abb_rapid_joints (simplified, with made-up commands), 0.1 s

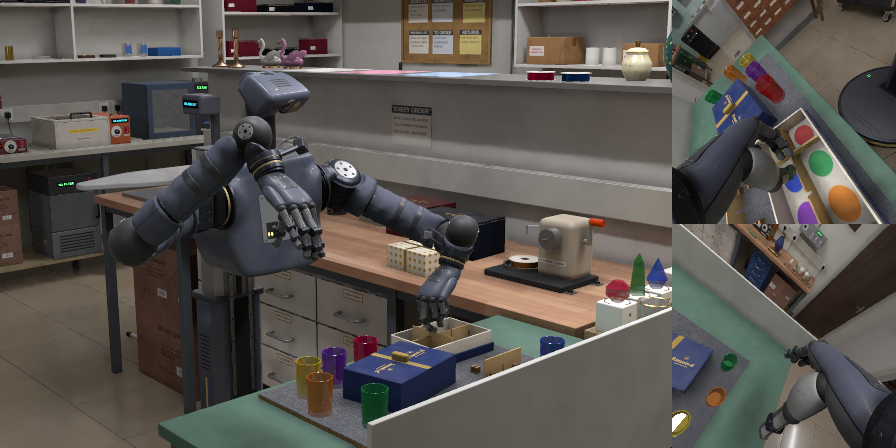R joints 85 55 -45 102 69 -102 36, 547 -309 356, 0 0 -100, 100 0 0, 96, tips 15 -12 123, 21 106 124, 4 106 125, -13 107 122, -28 104 102. L joints 51 42 -48 104 84 -88 -42, 471 155 84, 1 17 -99, 4 98 17, 11, tips 15 -32 124, 23 -57 124, 6 -60 124, -10 -40 66, -21 -39 59. Torso joints 692. Base. Camera 1797 -1342 737, -73 66 -21, 67 74 -1
T_ROB_R: MoveAbsJ [84.8,54.5,-45.2,102.0,68.8,-102.3,35.8], v10, fine, tool0;
T_ROB_R: g_MoveTo 96.0;
T_ROB_R: Set_thumb [14.9,-12.0,123.1];
T_ROB_R: Set_index [21.1,105.6,124.2];
T_ROB_R: Set_middle [3.9,106.3,125.3];
T_ROB_R: Set_ring [-12.5,106.7,121.6];
T_ROB_R: Set_little [-28.2,104.4,102.2];
T_ROB_L: MoveAbsJ [51.3,42.0,-48.4,104.5,83.8,-88.1,-41.6], v10, fine, tool0;
T_ROB_L: g_MoveTo 11.3;
T_ROB_L: Set_thumb [15.3,-32.0,124.1];
T_ROB_L: Set_index [22.7,-56.9,124.0];
T_ROB_L: Set_middle [6.3,-59.8,123.9];
T_ROB_L: Set_ring [-9.8,-40.1,65.9];
T_ROB_L: Set_little [-20.9,-38.9,59.3];
Set_torso [692.3];
Set_base [0.0,0.0,0.0];

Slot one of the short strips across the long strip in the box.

T_ROB_R: MoveAbsJ [84.9,54.4,-45.2,101.7,68.8,-102.3,35.6], v30, fine, tool0;
T_ROB_L: MoveAbsJ [50.0,42.1,-49.0,103.9,82.9,-87.1,-42.8], v100, fine, tool0;
T_ROB_L: g_MoveTo 16.8;
T_ROB_L: Set_thumb [15.7,-32.4,124.4];
T_ROB_L: Set_index [24.7,-64.9,126.0];
T_ROB_L: Set_middle [6.3,-62.8,125.9];
T_ROB_L: Set_ring [-9.9,-40.1,66.0];
T_ROB_L: Set_little [-20.6,-38.8,59.2];
Set_base [0.1,0.0,0.0];
